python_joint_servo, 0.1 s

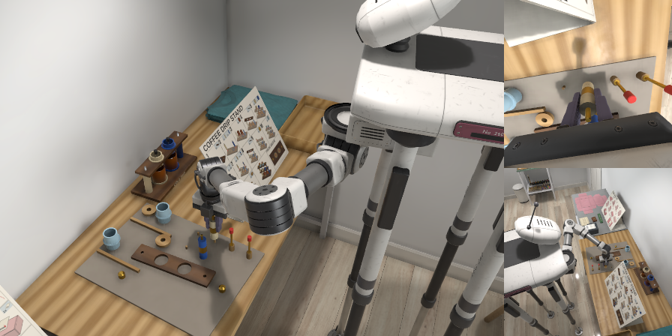R joints -75 102 110 130 94 67 45, 586 89 82, 0 0 -100, -99 15 0, 24. Torso joints 685. Base. Camera 217 1004 1126, 20 -74 -64, -96 -28 1
arm.servo_j([-1.312, 1.780, 1.925, 2.275, 1.640, 1.168, 0.783])
arm.gripper.move(0.024)
torso.move(0.685)
base.move(0.000, 0.000, 0.000)

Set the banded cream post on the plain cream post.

arm.servo_j([-1.320, 1.848, 1.802, 2.271, 1.501, 1.220, 0.785])
arm.gripper.move(0.000)
